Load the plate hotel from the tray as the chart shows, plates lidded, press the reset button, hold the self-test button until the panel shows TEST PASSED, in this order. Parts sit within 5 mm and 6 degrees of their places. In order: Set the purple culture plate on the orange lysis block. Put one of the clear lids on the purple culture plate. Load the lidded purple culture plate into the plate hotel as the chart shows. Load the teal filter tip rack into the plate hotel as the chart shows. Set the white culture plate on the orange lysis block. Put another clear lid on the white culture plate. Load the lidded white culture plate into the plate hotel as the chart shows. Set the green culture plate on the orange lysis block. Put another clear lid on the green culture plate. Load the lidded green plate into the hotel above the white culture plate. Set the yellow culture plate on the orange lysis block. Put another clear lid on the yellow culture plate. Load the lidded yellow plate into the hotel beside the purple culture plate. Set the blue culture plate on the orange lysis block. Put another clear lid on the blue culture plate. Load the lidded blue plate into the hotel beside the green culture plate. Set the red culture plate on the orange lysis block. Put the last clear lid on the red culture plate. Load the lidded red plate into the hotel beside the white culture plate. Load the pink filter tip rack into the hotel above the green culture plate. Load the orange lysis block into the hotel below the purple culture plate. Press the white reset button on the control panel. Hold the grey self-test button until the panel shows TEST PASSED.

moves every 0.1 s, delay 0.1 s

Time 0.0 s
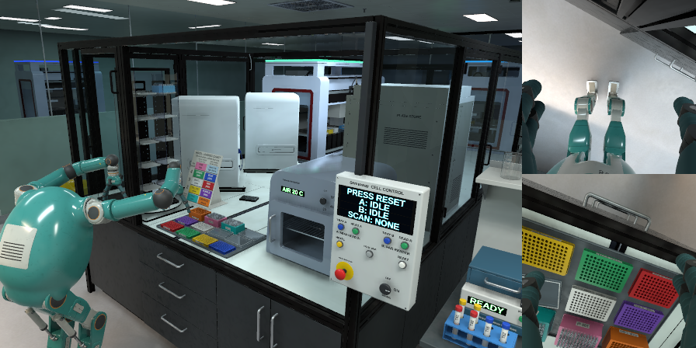C516 R383690748499600500404499529126t500425646i512574647m488574647e384650676 L285689787500600500596500470126t500575645i512426647m488426647e214651801

hold
R500497500 L500497500
R500490500501500500500e499490498 L500489500501500500500e500490498
R500481499e498478497 L500480499e499480495
R500474499501500499500e496466496 L500474499501500499500e498473493
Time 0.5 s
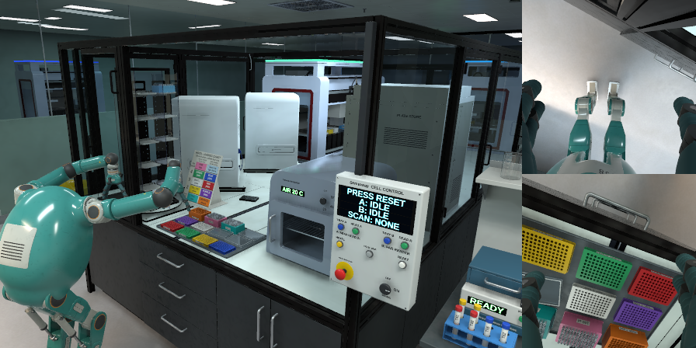C516 R383686748499600500404499529126t500425646i512574647m488574647e384648676 L285685787500600501596500470126t500575645i512426647m488426647e214650801

R499470499e493458495 L499471499e497470491
R499472499e490452494 L499473499501500500500e497470490
R499478499501500500500e487449493 L500478500e498474490
R500480499e481440494 L500480500e497475489
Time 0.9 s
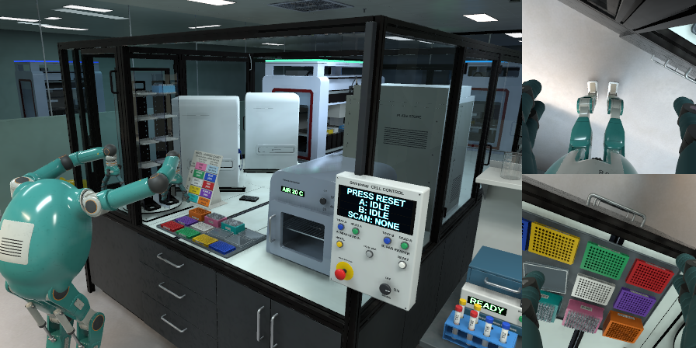C516 R383674748500600501404500529126t500425646i512574647m488574647e381630674 L285673787500600502596500470126t500575645i512426647m488426647e213636797

R500479500e475433497 L500478499e496473487
R499480500e472435503 L499480499e496473485
R499482500e470440508 L500482500e496474483
R500487501499500501500e470449514 L501488501499500500500e497479482
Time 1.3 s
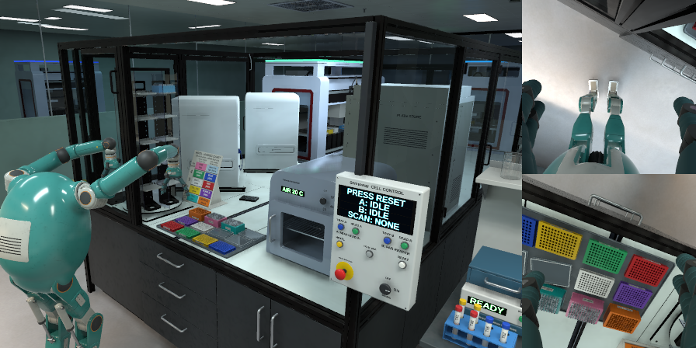C516 R383664748500600502404500529126t500425646i512574647m488574647e371602673 L284663786500600502596500470126t500575645i512426647m488426647e212624791

R501497502498500501500e475464519 L501498502498500500500e498487483
R501505503e486484515 L500505503498500500500
R501505502499500500500e495496507 L500505502
hold
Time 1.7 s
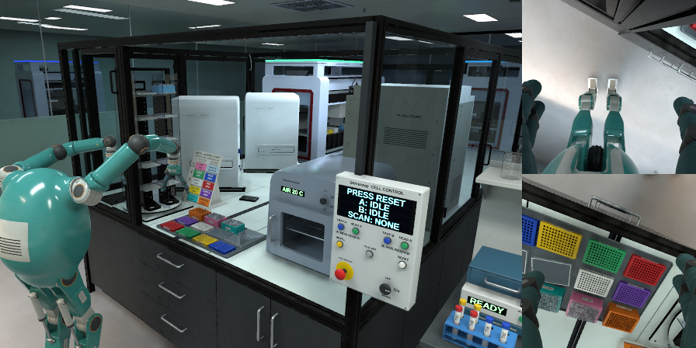C516 R383663748499600499404500529126t500425646i512574647m488574647e360585680 L285663787500600499596500470126t500575645i512426647m488426647e211618784

R500494500
hold
B498500500
B489499500
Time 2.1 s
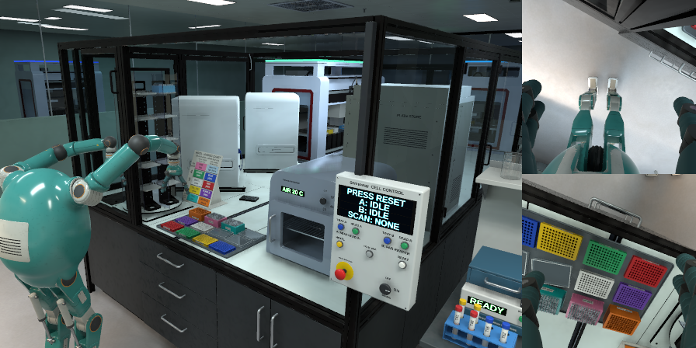C516 R383663748499600499404500529126t500425646i512574647m488574647e360586680 L285663787500600500596500470126t500575645i512426647m488426647e211619785

B476499500
B470499500
L499496494501500500500 B476499500
hold
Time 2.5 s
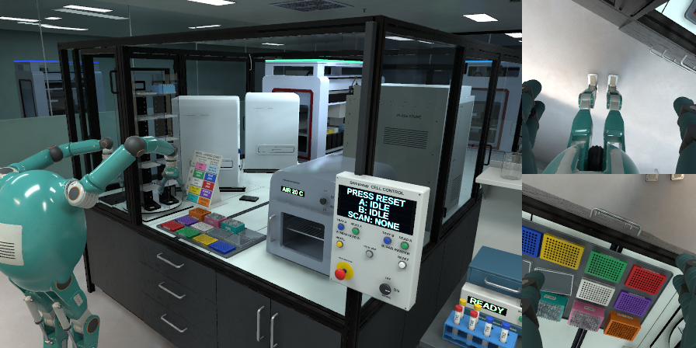C516 R381663738500600500404500529126t500425646i512574647m488574647e358586672 L282662777500600500596500470126t500575645i512426647m488426647e209619777

hold
hold
hold
hold
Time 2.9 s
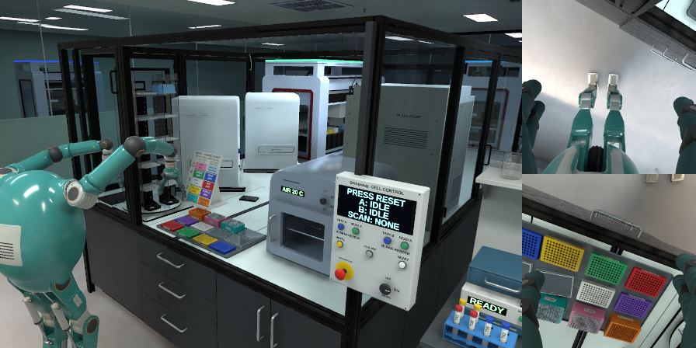C516 R381663739499600499404500529126t500425646i512574647m488574647e357586670 L282663778500600500596500471126t500575645i512426647m488426647e209619775

hold
hold
hold
hold
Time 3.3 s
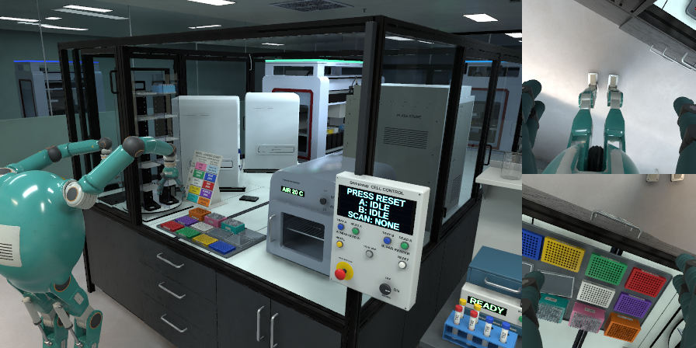C516 R381663738499600499404500529126t500425646i512574647m488574647e357586670 L282663777500600500596500470126t500575645i512426647m488426647e209619774

hold
R500500499 L500500499
L501503499499500499500
L502506497497499498500
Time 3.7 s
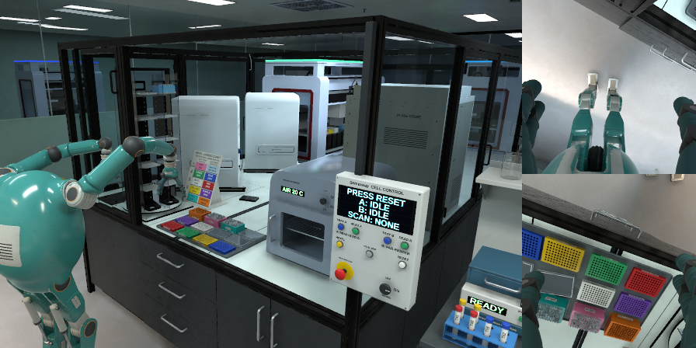C516 R381663738500600499404500529126t500425646i512574647m488574647e357586670 L282663776500600500596500470126t500575645i512426647m488426647e209619774

L503509493494499496500
L505513488492498495500
L507516484489497493500e493516505
L509519480486496491500e490520505
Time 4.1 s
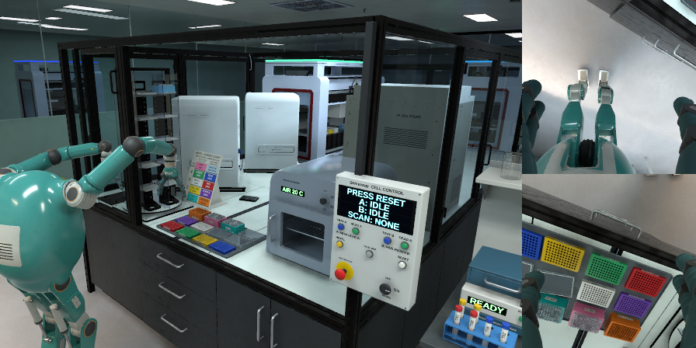C516 R381663738500600499404500529126t500425646i512574647m488574647e357586670 L284667772507599490596491473126t500575645i512426647m488426647e207623776

L509520477483495490500e487526505
L510517473481494489500e486529505
L510516470478492488500e483534504
L510512469475489487500e480537503
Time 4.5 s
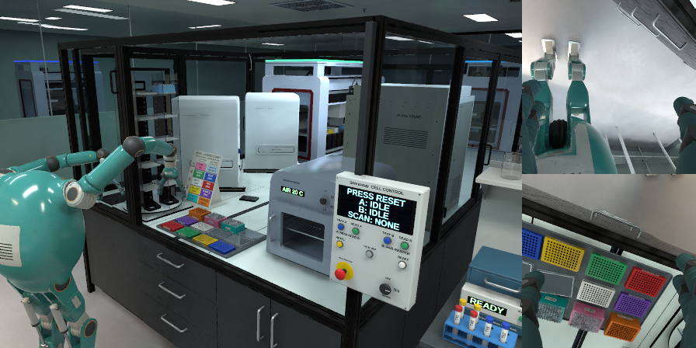C516 R381663738499600499404500529126t500425646i512574647m488574647e357586670 L290676759527588462594467490126t500575645i512426647m488426647e200638778

L510507468472487487500e478538500
L509503469469485488500e477542498
L507496473468484489500e474543494
L505492478465482490500e472545491
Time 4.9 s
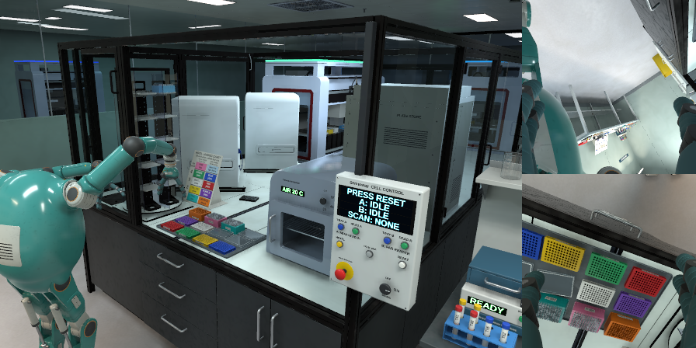C516 R381663738499600499404500529126t500425646i512574647m488574647e357586670 L294677746549562439586455524126t500575645i512426647m488426647e193650778

L504487485464481491500e471544487
L500486492462479492500e469545483
L497485501461478493500e467543479
L494487509459478495500e468541475
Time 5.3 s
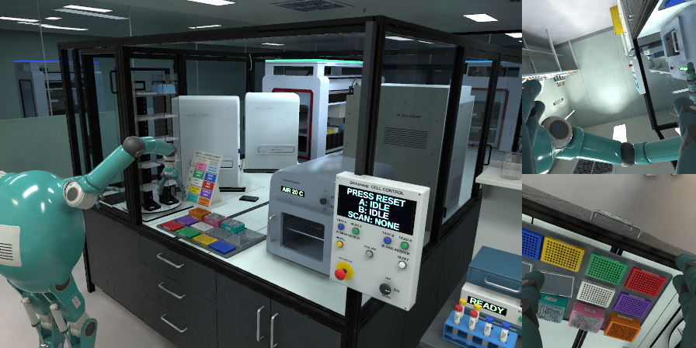C516 R381663738499600499404500529126t500425646i512574647m488574647e357586670 L296670740575517436566472570126t500575645i512426647m488426647e180670772

L490490516459479497500
L486495523459479498500
L482502527458478499500
L478509529459479500500
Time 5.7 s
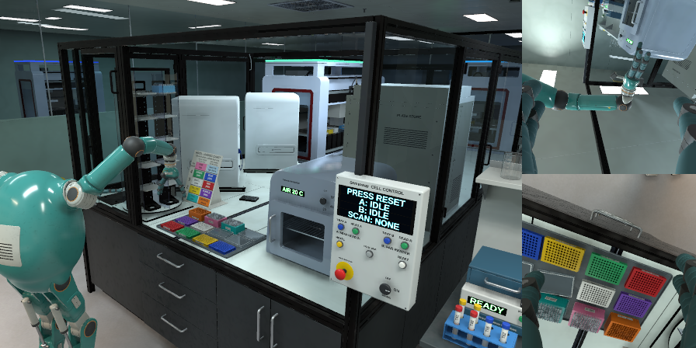C516 R381663738499600499404500529126t500425646i512574647m488574647e357586670 L291666749592482465538523590126t500575645i512426647m488426647e166686760

L475516529461480501500
L473522527462481502500
L471527523464482503500
L470531520465483503500
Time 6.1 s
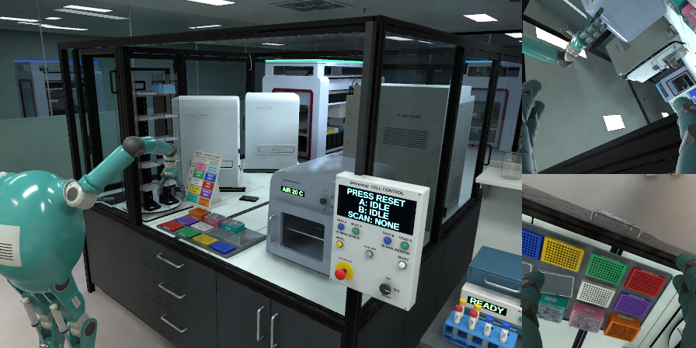C516 R381663738499600499404500529126t500425646i512574647m488574647e357586670 L278675764597478513509577563126t500575645i512426647m488426647e149698740

L470533515467484503500
L470534510470485504500
L472533505473487504500
L474531501476488504500
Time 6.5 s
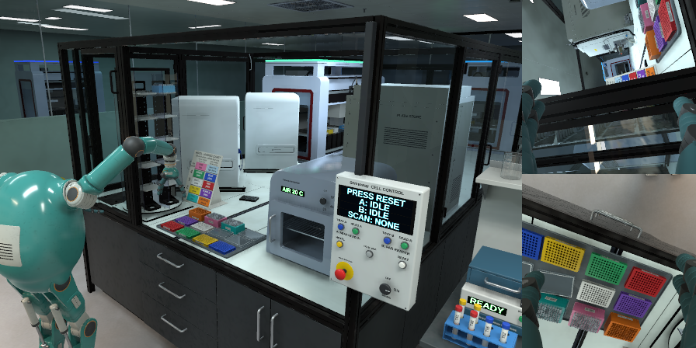C516 R381663738499600499404500529126t500425646i512574647m488574647e357586670 L266689770592494539496597526126t500575645i512426647m488426647e141701729

L476528498479490504500e487503472
L479524496483492503500e490503475
L483520495486493502500e491501482
L487516496489494502500e493499487
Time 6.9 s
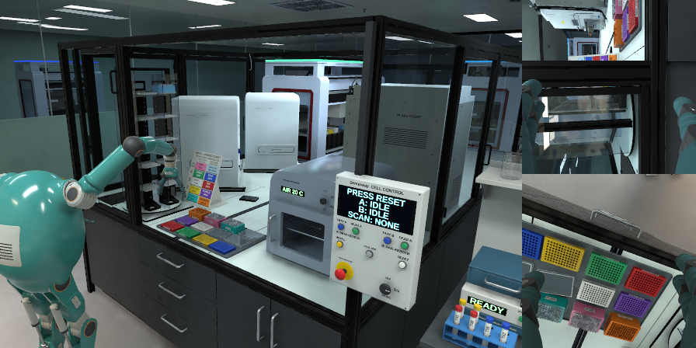C516 R381663738499600499404500529126t500425646i512574647m488574647e357586670 L255701769585512550489599494126t500575645i512426647m488426647e135701717

L491510497492496502500e496499491
L494506498495498501500
hold
hold
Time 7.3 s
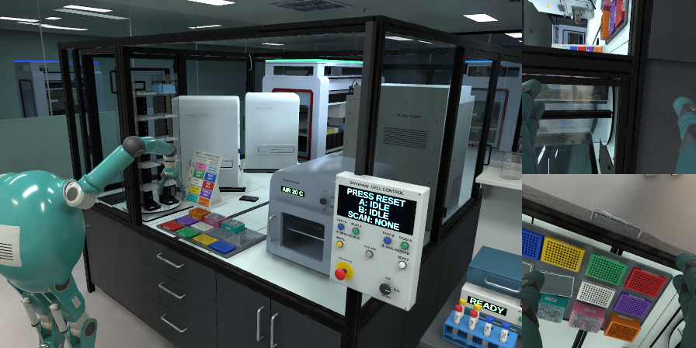C516 R381663738500600499404500529126t500425646i512574647m488574647e357586670 L252705767583520553488598483126t500575645i512426647m488426647e133701713

hold
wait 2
R499500501501500501500
R497499503503499502500
R495499506506498504500e501500493
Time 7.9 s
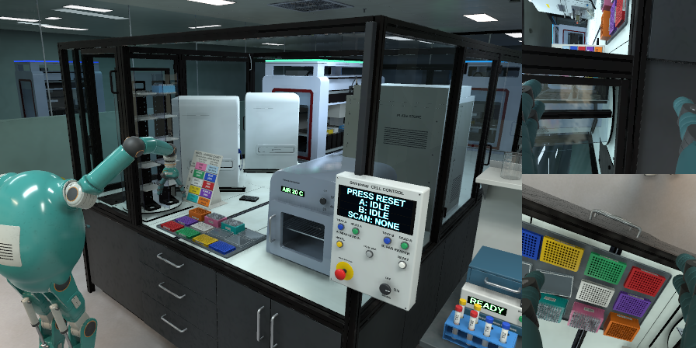C516 R380663738499600501404498529126t500425646i512574647m488574647e357586669 L252705768583519553488598483126t500575645i512426647m488426647e133701713

R493498508510497506500e502500491
R492497510513497507500e502500487
R491495513515497508500e505503485
R490493516518496509500e507506483
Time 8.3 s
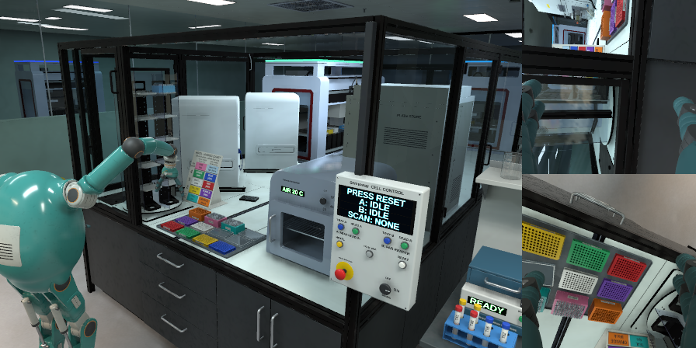C516 R377662743489598516404485524126t500425646i512574647m488574647e358586665 L252705768583519553488598483126t500575645i512426647m488426647e133701713

R489489519521497509500e507506481
R489488521523498509500e508508482
R490483523526499509500e509510481
R492481524527500510500e510514479
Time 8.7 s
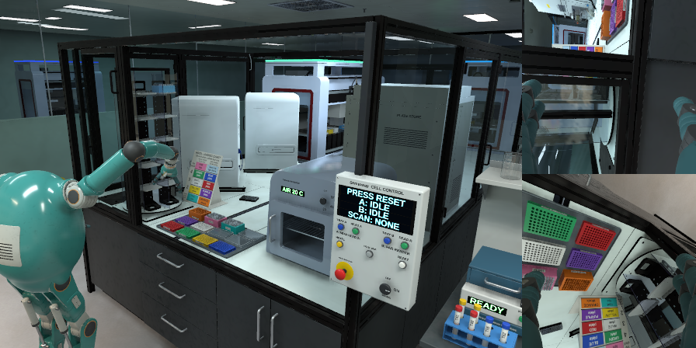C516 R372656752475585546407466512126t500425646i512574647m488574647e361589658 L252705768583519553488598483126t500575645i512426647m488426647e133701713

R495478524528502509500e512518481
R499476524528505508500e511518482
R502475523527508508500e511519484
R505480521524511508500e513524487
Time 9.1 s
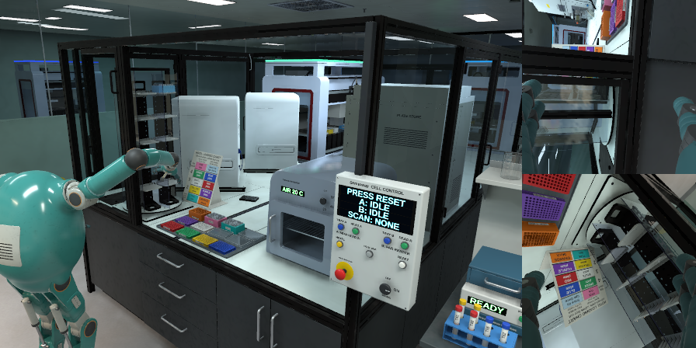C516 R370646764469555578412452499126t500425646i512574647m488574647e366595649 L252705768583519553488598483126t500575645i512426647m488426647e133701713

R508486520521513507500e514527490
R509494519517514507500e513527495
R507502517512515507500
R503513516506515507500
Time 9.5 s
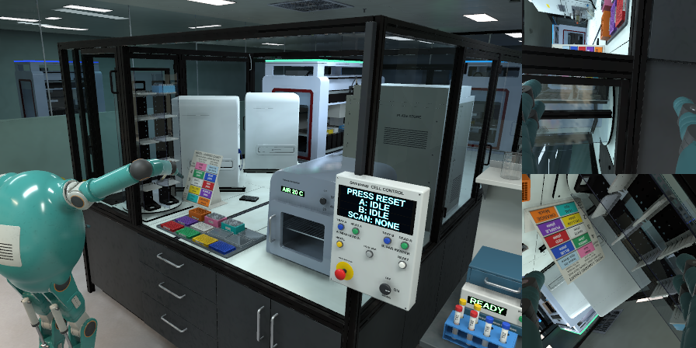C516 R374641773483527595418443501126t500425646i512574647m488574647e371606645 L252705768583519553488598483126t500575645i512426647m488426647e133701713

R497522515500514508500
R492532514493514510500
R488538513488514513500
R481542510484512513500
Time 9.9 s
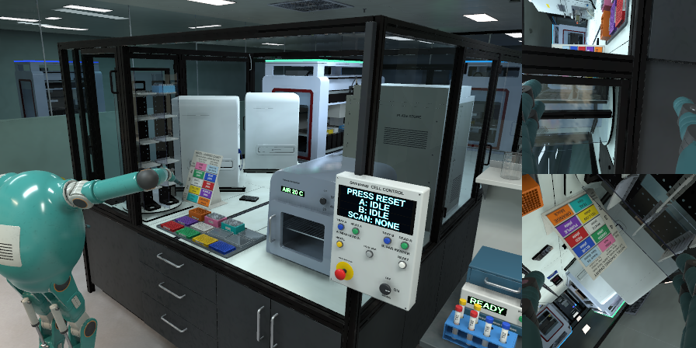C516 R371652779500530595429433521126t500425646i512574647m488574647e377618649 L252705768583519553488598483126t500575645i512426647m488426647e133701713

R474545504481509512500
R465545499478505511500
R459543493476502509500e503512528
R455540487475499506500e501510530
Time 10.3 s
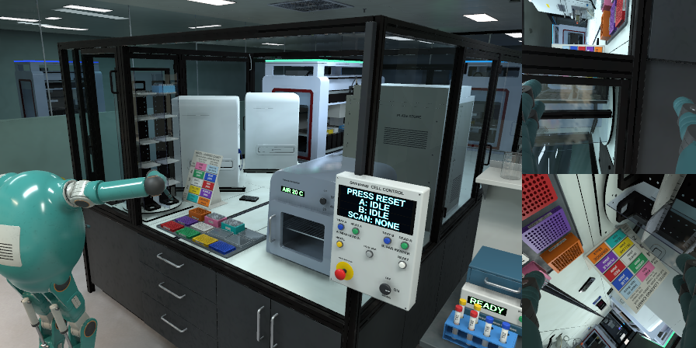C516 R358673780502558581445433550126t500425646i512574647m488574647e380628660 L252705768583519553488598483126t500575645i512426647m488426647e133701713

R454534482475496503500e500508529
R453532476474494502500e498507531
R457525472475492500500e497504529
R461520469476490498500e496502528
